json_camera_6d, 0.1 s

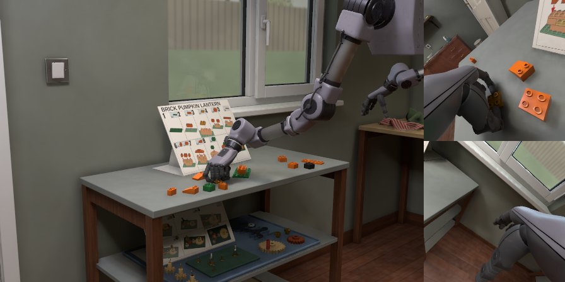R 763 -126 2215, 0 98 18, -64 -14 75, 96, tips 15 -12 123, 26 105 124, 5 106 125, -16 106 122, -40 102 103. L 22 158 1770, 0 98 18, 81 -10 58, 14, tips 15 -26 108, 23 -66 109, 5 -43 67, -11 -40 59, -27 -37 54. Base. Camera 477, 0 -98 -18
{"right": {"position": [0.763, -0.126, 2.215], "rotation": [-0.767, 0.115, -0.632, -0.642, -0.142, 0.753], "gripper": 0.096, "thumb": [0.015, -0.012, 0.123], "index": [0.026, 0.105, 0.124], "middle": [0.005, 0.106, 0.125], "ring": [-0.016, 0.106, 0.122], "little": [-0.040, 0.102, 0.103]}, "left": {"position": [0.022, 0.158, 1.770], "rotation": [-0.585, -0.149, 0.797, 0.811, -0.103, 0.576], "gripper": 0.014, "thumb": [0.015, -0.026, 0.108], "index": [0.023, -0.066, 0.109], "middle": [0.005, -0.043, 0.067], "ring": [-0.011, -0.040, 0.059], "little": [-0.027, -0.037, 0.054]}, "base": [0.000, 0.000, 0.000]}

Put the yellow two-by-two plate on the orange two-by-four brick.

{"right": {"position": [0.763, -0.126, 2.215], "rotation": [-0.767, 0.115, -0.632, -0.642, -0.142, 0.753], "gripper": 0.096, "thumb": [0.015, -0.012, 0.123], "index": [0.026, 0.105, 0.124], "middle": [0.005, 0.106, 0.125], "ring": [-0.016, 0.106, 0.122], "little": [-0.040, 0.102, 0.103]}, "left": {"position": [0.022, 0.153, 1.768], "rotation": [-0.585, -0.148, 0.798, 0.811, -0.102, 0.576], "gripper": 0.000, "thumb": [0.018, -0.045, 0.100], "index": [0.022, -0.047, 0.099], "middle": [0.005, -0.043, 0.065], "ring": [-0.011, -0.041, 0.057], "little": [-0.027, -0.038, 0.053]}, "base": [0.000, 0.000, 0.000]}
